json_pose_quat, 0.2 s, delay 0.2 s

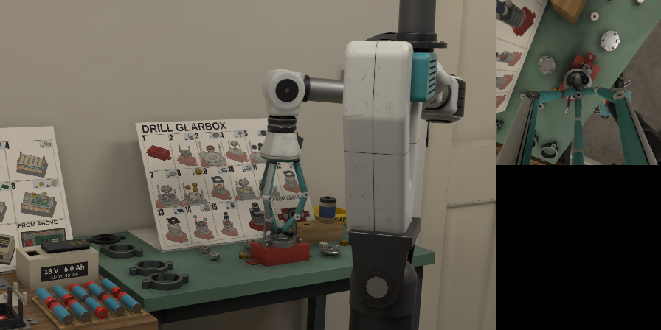R 280 -392 78, 0 0 -100, -76 65 0, 14, tips 0 -14 199, 12 7 199, -11 6 199. Base. Camera -153 1188 500, 30 -94 -18, -95 -31 4
{"arm": {"position": [0.280, -0.392, 0.078], "rotation": [0.000, 0.419, -0.908, 0.000], "gripper": 0.014, "thumb": [0.000, -0.014, 0.199], "index": [0.012, 0.007, 0.199], "middle": [-0.011, 0.006, 0.199]}, "base": [0.000, 0.000, 0.000]}

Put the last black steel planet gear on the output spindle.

{"arm": {"position": [0.280, -0.392, 0.070], "rotation": [-0.001, 0.419, -0.908, 0.001], "gripper": 0.000, "thumb": [0.000, -0.011, 0.198], "index": [0.007, 0.005, 0.197], "middle": [-0.007, 0.004, 0.198]}}
